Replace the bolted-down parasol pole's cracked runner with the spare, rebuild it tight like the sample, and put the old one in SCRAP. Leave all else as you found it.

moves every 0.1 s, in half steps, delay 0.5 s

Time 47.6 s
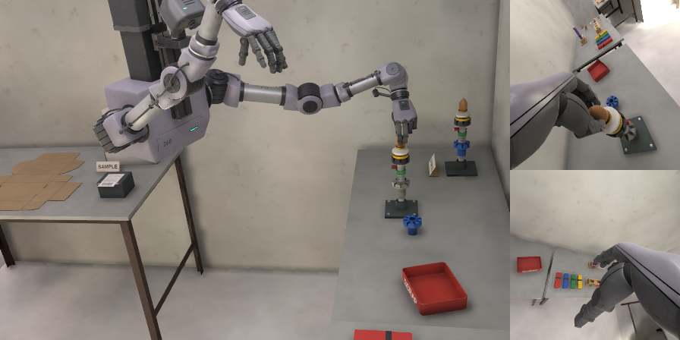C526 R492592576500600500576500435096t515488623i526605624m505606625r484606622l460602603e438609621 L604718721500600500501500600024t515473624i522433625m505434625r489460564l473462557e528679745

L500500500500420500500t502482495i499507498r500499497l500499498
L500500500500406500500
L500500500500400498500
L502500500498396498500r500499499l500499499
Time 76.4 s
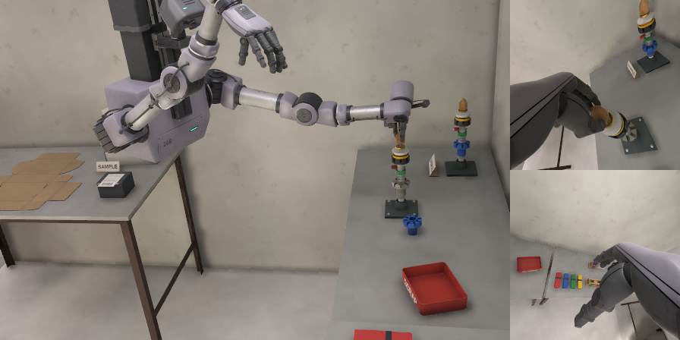C526 R492592576500600500576500435096t515488623i526605624m505606625r484606622l460602603e438609621 L604715722500600500499500400024t515473624i522433626m505434625r488458558l472461552e524676712

L505494548500490498500m500505498
L504516570500490500500
L498538583500492500500t501487496
L494548586500494500500m500505498
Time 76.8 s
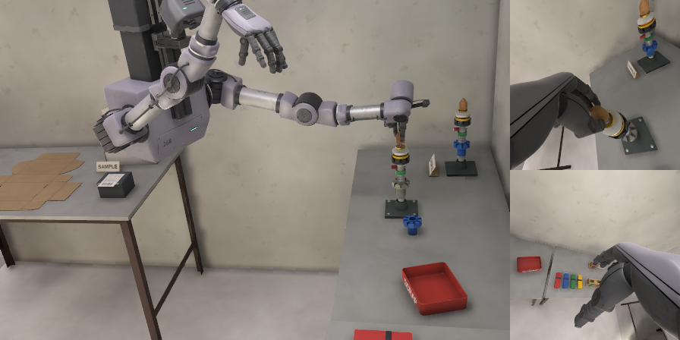C526 R492592576500600500576500435096t515488623i526605624m505606625r484606622l460602603e438609621 L604715722500600500500500400024t515473624i522433625m505435625r488457556l472460551e524676712

L487560581502496500500t501486496i499508498
L482568573t502484496i499509498m500507498
L477576566t502482495i499510497m500508497
L472580557t502481495i499511497
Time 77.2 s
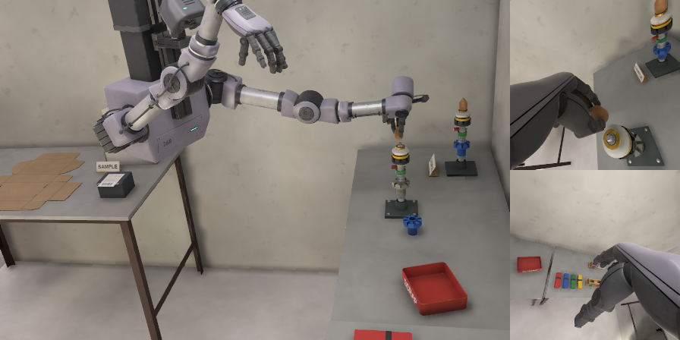C526 R492592576500600500576500435096t515488623i526605624m505606625r484606622l460602603e438609621 L605716733500600500507500400024t515473624i522433625m505435625r488457556l472460551e526676717

L470586547t502482495i499510497
L469588537t502483495
L466592529500502500500t502484496i499509498m500507498
L465592521500504500500t502486496m500506498
